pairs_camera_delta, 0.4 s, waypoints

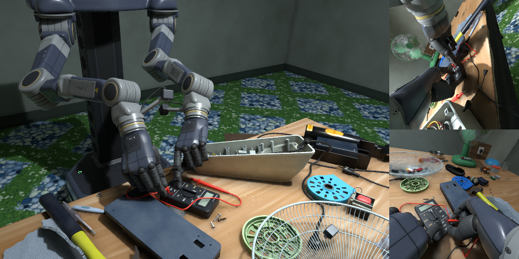R -71 130 675, 39 83 41, 4 43 -90, 7, tips 15 30 124, 15 62 125, 6 43 75, -10 40 66, -22 39 59. L -1 114 744, 23 96 15, 37 -23 90, 0, tips 32 -78 94, 29 -109 122, 5 -40 64, -10 -38 59, -22 -38 55. Camera 468, 4 -89 -46

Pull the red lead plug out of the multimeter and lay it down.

R: position x=+5 y=+3 z=-2 rotation rx=-0.2 ry=-0.5 rz=+0.1 grip=-1 thumb thumb_x=+1 thumb_y=+1 thumb_z=+0 index index_x=+0 index_y=+0 index_z=+0 middle middle_x=+0 middle_y=+0 middle_z=+0 ring ring_x=+0 ring_y=+0 ring_z=+0 little little_x=+1 little_y=+0 little_z=+1 | L: position x=-2 y=+14 z=+14 rotation rx=+3.6 ry=+1.5 rz=-1.1 thumb thumb_x=+1 thumb_y=+0 thumb_z=+1 index index_x=+2 index_y=+25 index_z=+4 middle middle_x=+0 middle_y=+0 middle_z=+1 ring ring_x=+0 ring_y=+0 ring_z=+0 little little_x=+0 little_y=+1 little_z=+0
